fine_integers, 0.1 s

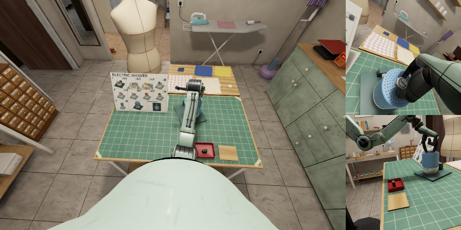R 734 -109 1053, 0 0 -100, 92 -38 0, 21, tips 19 28 148, 20 83 150, 9 54 76, -13 51 68. Camera 102 4 1750, 58 3 -81, 5 -100 0
73364,-10915,105344,-26114,-17439,11,2110,1891,2803,14848,1990,8252,14974,853,5394,7563,-1341,5093,6752

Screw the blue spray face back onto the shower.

73445,-10911,105242,-28520,-13138,9,557,2214,5406,14143,2378,5721,14210,855,5396,7553,-1338,5063,6797
